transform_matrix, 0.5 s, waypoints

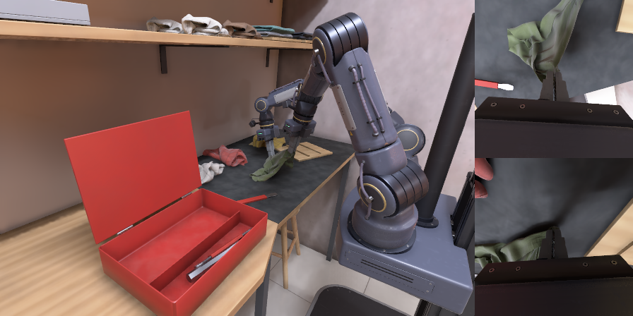R 550 -186 34, -26 3 -97, -11 -99 0, 2. L 403 -53 129, 23 -11 -97, -43 -90 0, 2. Base. Camera 57 845 471, 51 -77 -38, -83 -56 2
right matrix: 0.960 -0.111 -0.257 0.550 -0.107 -0.994 0.029 -0.186 -0.259 -0.001 -0.966 0.034; gripper: 0.002
left matrix: 0.874 -0.426 0.232 0.403 -0.413 -0.904 -0.107 -0.053 0.255 -0.002 -0.967 0.129; gripper: 0.002
base: 0.000 0.000 0.000

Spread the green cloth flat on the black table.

right matrix: 0.960 -0.111 -0.256 0.550 -0.107 -0.994 0.028 -0.186 -0.258 0.000 -0.966 0.034; gripper: 0.001
left matrix: 0.884 -0.430 0.187 0.448 -0.420 -0.903 -0.089 -0.041 0.207 0.001 -0.978 0.163
